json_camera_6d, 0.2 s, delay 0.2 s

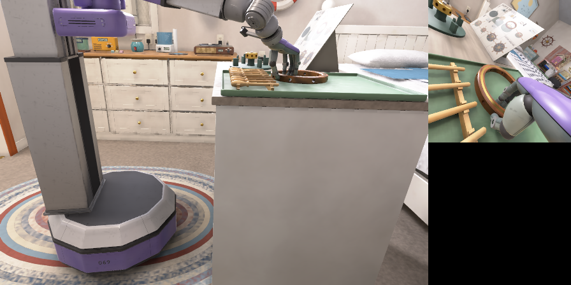R 229 -229 904, 9 89 46, 82 -33 47, 20, tips 16 31 120, 20 65 122, 4 68 122, -12 68 120, -28 69 107. Base. Camera 1020, 2 -92 -39
{"arm": {"position": [0.229, -0.229, 0.904], "rotation": [-0.569, -0.329, 0.754, 0.817, -0.329, 0.473], "gripper": 0.020, "thumb": [0.016, 0.031, 0.120], "index": [0.020, 0.065, 0.122], "middle": [0.004, 0.068, 0.122], "ring": [-0.012, 0.068, 0.120], "little": [-0.028, 0.069, 0.107]}, "base": [0.000, 0.000, 0.000]}

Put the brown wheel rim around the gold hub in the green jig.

{"arm": {"position": [0.229, -0.229, 0.904], "rotation": [-0.569, -0.329, 0.754, 0.817, -0.329, 0.473], "gripper": 0.030, "thumb": [0.015, 0.023, 0.122], "index": [0.021, 0.071, 0.123], "middle": [0.004, 0.063, 0.123], "ring": [-0.012, 0.067, 0.119], "little": [-0.028, 0.061, 0.107]}, "base": [0.000, 0.000, 0.000]}
